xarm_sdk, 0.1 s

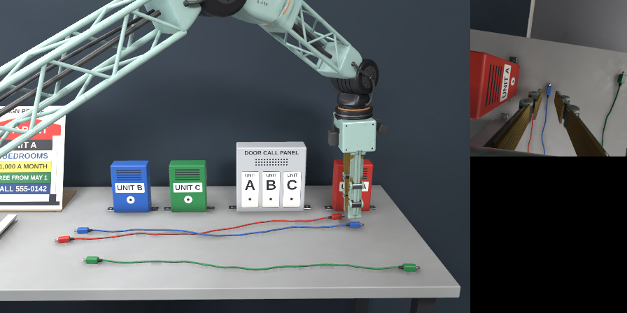R 991 -324 61, 3 -4 -100, -82 -57 0, 34. Base. Camera -195 -757 584, 79 53 -30, 56 -83 0
arm.set_servo_cartesian([991.0, -324.0, 60.7, -179.9, -3.1, -55.2])
arm.set_gripper_position(166)
base.move(0.0, 0.0, 0.0)

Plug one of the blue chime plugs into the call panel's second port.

arm.set_servo_cartesian([992.4, -324.3, 34.7, -179.9, -3.1, -55.1])
base.move(-0.1, 0.2, 0.0)
